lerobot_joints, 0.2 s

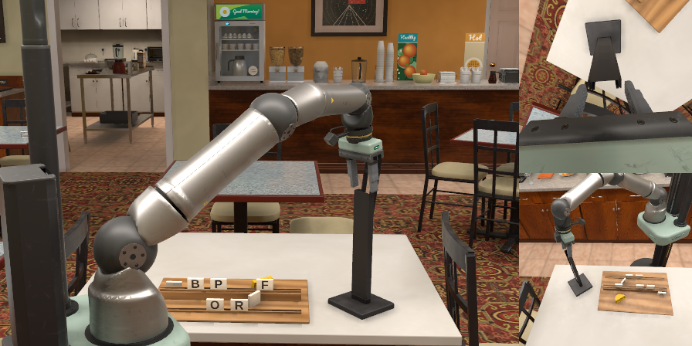R joints 3 51 44 53 -36 77 -158, 712 184 331, 17 3 -99, -16 99 0, 58. Torso joints 578. Base. Camera -280 -1152 729, 45 87 -22, 89 -46 -1
{"j1.pos": 2.8, "j2.pos": 51.0, "j3.pos": 43.5, "j4.pos": 53.1, "j5.pos": -36.3, "j6.pos": 76.7, "j7.pos": -158.0, "grip.pos": 53, "t1.pos": 577.6, "forward.pos": 0.0, "left.pos": 0.0, "turn_left.pos": 0.0}

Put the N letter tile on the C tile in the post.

{"j1.pos": 2.8, "j2.pos": 51.1, "j3.pos": 43.5, "j4.pos": 53.1, "j5.pos": -36.3, "j6.pos": 76.7, "j7.pos": -158.0, "grip.pos": 53, "t1.pos": 577.6, "forward.pos": -0.1, "left.pos": 0.0, "turn_left.pos": 0.0}
